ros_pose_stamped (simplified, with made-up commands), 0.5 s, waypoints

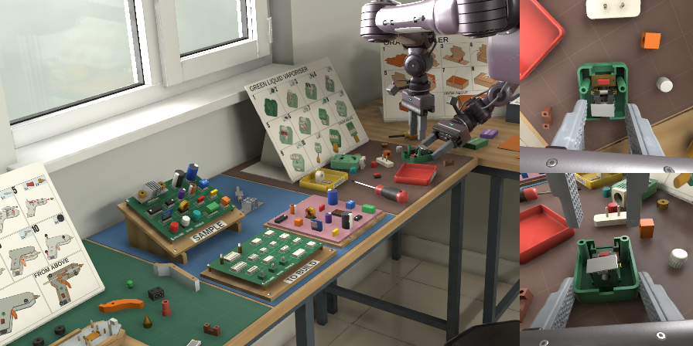R 450 -84 759, 21 87 -45, 97 -23 -1, 65. L 462 -50 823, 0 0 -100, 93 -36 0, 40. Base. Camera -827 1508 1478, 75 -56 -36, -62 -78 -6
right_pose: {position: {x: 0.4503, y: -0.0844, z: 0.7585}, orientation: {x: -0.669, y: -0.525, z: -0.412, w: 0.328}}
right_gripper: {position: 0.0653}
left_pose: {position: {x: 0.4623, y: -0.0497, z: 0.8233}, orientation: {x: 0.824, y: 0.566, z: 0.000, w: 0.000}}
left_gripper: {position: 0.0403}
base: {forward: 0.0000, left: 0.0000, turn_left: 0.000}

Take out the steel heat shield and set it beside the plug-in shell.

right_pose: {position: {x: 0.4502, y: -0.0845, z: 0.7577}, orientation: {x: -0.670, y: -0.525, z: -0.410, w: 0.327}}
right_gripper: {position: 0.0556}
left_pose: {position: {x: 0.4544, y: -0.0673, z: 0.7832}, orientation: {x: 0.787, y: 0.617, z: 0.000, w: -0.002}}
base: {forward: -0.0001, left: 0.0000, turn_left: 0.000}
